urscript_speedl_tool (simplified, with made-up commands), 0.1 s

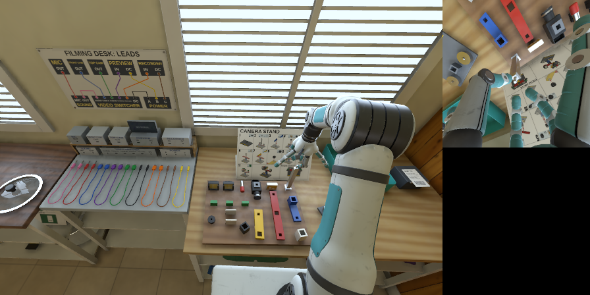R 364 696 594, 0 100 0, 1 0 100, 35, tips 0 -25 146, 113 -36 129, 15 21 146, -15 21 147, -113 -36 129. Base. Camera 1722, 0 71 70, 100 0 0

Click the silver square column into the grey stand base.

speedl(in_tool([0.001, 0.000, 0.110, 0.00, 0.00, 0.00]), a=5)
rq_move(198)
set_thumb([0.000, 0.000, 0.000])
set_index([0.000, 0.000, 0.000])
set_middle([0.000, 0.000, 0.000])
set_ring([0.000, 0.000, 0.000])
set_little([0.000, 0.000, 0.000])
set_base([0.000, 0.000, 0.00])
